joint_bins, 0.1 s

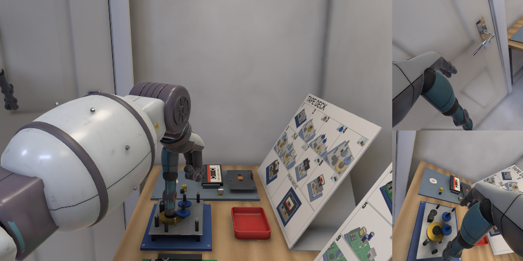R joints -22 38 38 117 52 -61 -4, 408 -615 903, 8 -1 -100, 99 -11 8, 83, tips 22 -13 152, 22 127 154, 9 54 92. L joints 15 -13 -39 140 -33 -115 14, 412 -63 1054, 0 0 -100, -100 0 0, 119, tips 21 13 152, 30 -130 154, 6 -130 154. Torso joints 553. Camera -201 -844 1215, 92 30 -26, 31 -95 -1

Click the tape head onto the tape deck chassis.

129 130 127 126 130 128 126 155 128 133 128 128 123 128 128 128 128 128 128 128 128 128 128 128 255 128 128 128 128 128 128 128 128 128 128
